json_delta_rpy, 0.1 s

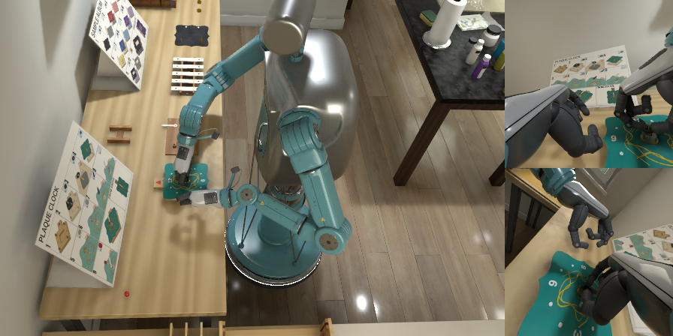R 394 128 38, 0 0 -100, 36 93 0, 3, tips 17 34 107, 20 57 108, 7 45 62. L 388 223 61, 58 -40 -71, -80 -44 -41, 12, tips 18 -28 107, 18 -66 108, 6 -43 74. Base. Camera 313 1066 1333, -9 -60 -79, -100 4 8

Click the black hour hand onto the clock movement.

{"right": {"position": {"x": -0.2, "y": -0.6, "z": -0.1}, "grip": 0.00}}
